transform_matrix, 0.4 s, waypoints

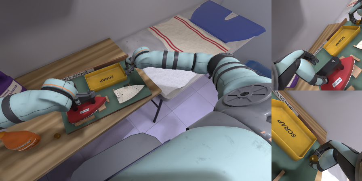R 505 -252 52, 0 0 -100, 100 -1 0, 16, tips 14 25 104, 18 55 105, 4 53 105. L 411 39 153, 0 0 -100, -100 2 0, 48, tips 12 -9 104, 18 -69 105, 3 -70 105. Base. Camera 87 -36 620, 43 -27 -86, -49 -87 3
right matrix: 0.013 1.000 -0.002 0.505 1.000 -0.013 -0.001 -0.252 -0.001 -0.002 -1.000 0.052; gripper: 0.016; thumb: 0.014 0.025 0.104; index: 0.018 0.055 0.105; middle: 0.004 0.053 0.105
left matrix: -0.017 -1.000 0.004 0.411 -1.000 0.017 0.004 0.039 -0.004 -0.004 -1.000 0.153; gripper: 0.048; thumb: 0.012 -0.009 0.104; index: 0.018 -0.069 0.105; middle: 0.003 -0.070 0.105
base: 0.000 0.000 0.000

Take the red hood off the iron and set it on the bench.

right matrix: 0.013 1.000 0.001 0.506 1.000 -0.013 -0.002 -0.253 -0.002 0.001 -1.000 0.046; gripper: 0.001; thumb: 0.016 0.038 0.100; index: 0.018 0.045 0.102; middle: 0.004 0.051 0.104
left matrix: -0.025 -1.000 0.003 0.411 -1.000 0.025 0.004 0.039 -0.004 -0.003 -1.000 0.146; gripper: 0.042; thumb: 0.012 -0.014 0.104; index: 0.018 -0.065 0.105; middle: 0.004 -0.066 0.105
